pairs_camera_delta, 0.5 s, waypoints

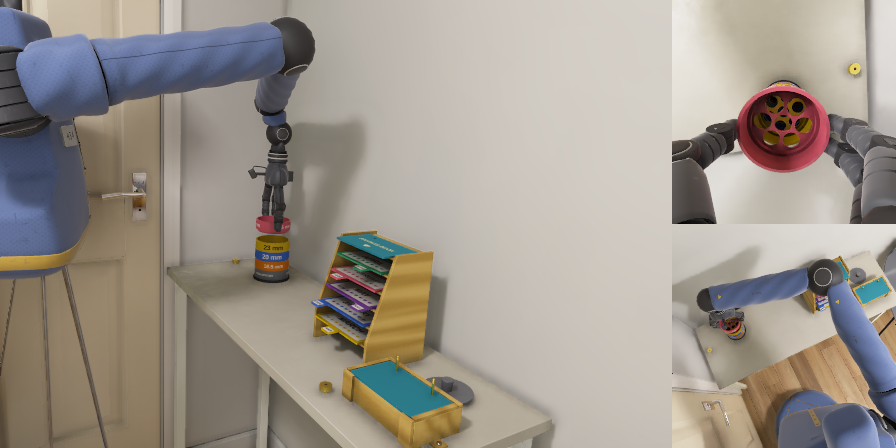R -189 -11 1691, -8 98 20, -29 -22 93, 97, tips 0 -62 177, 15 58 178, -15 56 178. Base. Camera 541, 7 -98 -21

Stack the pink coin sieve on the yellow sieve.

position x=+1 y=+10 z=+2 rotation rx=+0.2 ry=+0.1 rz=-0.4 grip=-15 thumb thumb_x=+0 thumb_y=+17 thumb_z=+0 index index_x=+0 index_y=-13 index_z=+0 middle middle_x=+0 middle_y=-13 middle_z=+0 | base forward=+0 left=+0 turn_left=+0.0
